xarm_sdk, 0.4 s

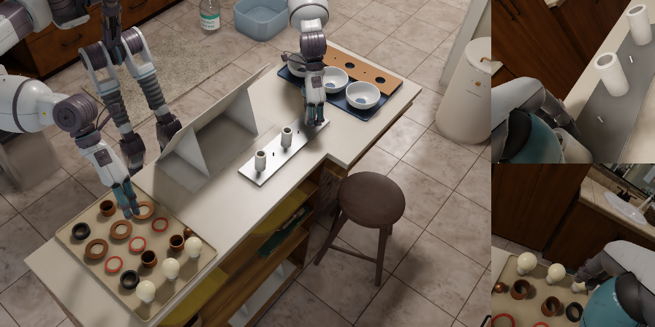R 758 -371 220, -1 1 -100, 100 -7 -1, 119, tips 21 -14 152, 30 130 154, 6 130 155. L 729 360 52, 0 -1 -100, -91 42 0, 40, tips 21 -28 153, 30 -88 155, 6 -88 154. Camera 1557 -551 1267, -50 38 -78, 60 80 0
right.set_servo_cartesian([757.6, -370.6, 220.1, -179.7, -0.3, 86.2])
right.set_gripper_position(850)
right.move_thumb(21.3, -13.6, 151.9)
right.move_index(29.9, 129.6, 153.6)
right.move_middle(5.8, 130.3, 154.5)
left.set_servo_cartesian([729.4, 359.7, 51.5, 180.0, -0.4, -114.6])
left.set_gripper_position(285)
left.move_thumb(21.2, -27.6, 153.1)
left.move_index(29.8, -87.8, 154.6)
left.move_middle(6.1, -88.0, 154.3)

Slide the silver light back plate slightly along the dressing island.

right.set_servo_cartesian([757.7, -370.5, 220.1, -179.7, -0.3, 86.2])
right.move_thumb(21.2, -13.5, 151.9)
left.set_servo_cartesian([729.5, 359.6, 51.7, 180.0, -0.4, -114.6])
left.set_gripper_position(244)
left.move_thumb(21.2, -31.2, 153.1)
left.move_index(29.8, -83.6, 154.6)
left.move_middle(6.1, -83.9, 154.3)
